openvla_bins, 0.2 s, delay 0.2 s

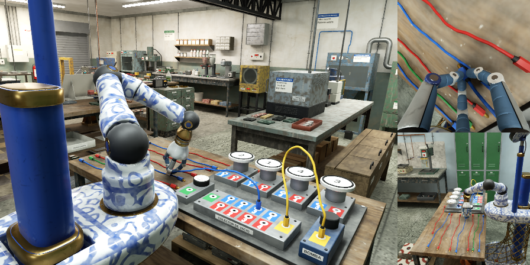R -118 160 1187, -34 81 47, 72 55 -43, 7, tips 0 -8 143, 13 7 145, -12 2 145. Base. Camera 1363, 3 -96 -26

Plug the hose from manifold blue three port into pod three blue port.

128 128 128 128 128 128 0 128 128 128 129 128 129 128 128 128 128 128 128
